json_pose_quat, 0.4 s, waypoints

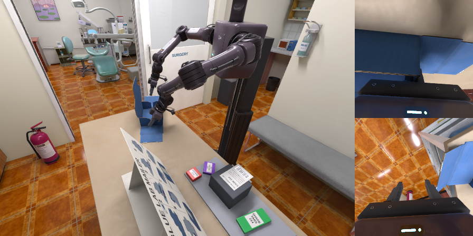R 531 -318 47, 30 0 -96, 0 100 0, 60. L 536 90 18, 51 -1 -86, 1 100 0, 2. Base. Camera 479 922 635, -12 -81 -57, -99 13 2
{"right": {"position": [0.531, -0.318, 0.047], "rotation": [0.150, 0.002, 0.989, 0.002], "gripper": 0.060}, "left": {"position": [0.536, 0.090, 0.018], "rotation": [0.267, 0.004, 0.964, -0.002], "gripper": 0.002}, "base": [0.000, 0.000, 0.000]}

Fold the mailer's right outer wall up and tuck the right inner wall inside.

{"right": {"position": [0.532, -0.301, 0.024], "rotation": [0.183, 0.006, 0.983, -0.003]}, "left": {"position": [0.535, 0.092, 0.011], "rotation": [0.263, 0.004, 0.965, -0.001], "gripper": 0.000}}
